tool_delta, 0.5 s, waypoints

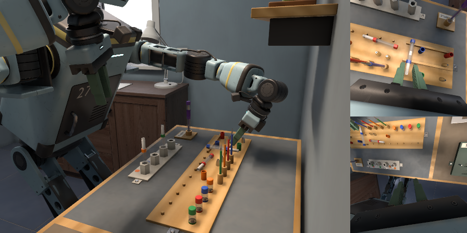R -160 132 593, 10 97 22, -16 24 -96, 26. L 194 359 874, -49 85 21, 40 0 92, 20. Base. Camera 414, -1 30 96, 100 2 0

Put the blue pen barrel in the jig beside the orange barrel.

R500500500 L483501527499500501500
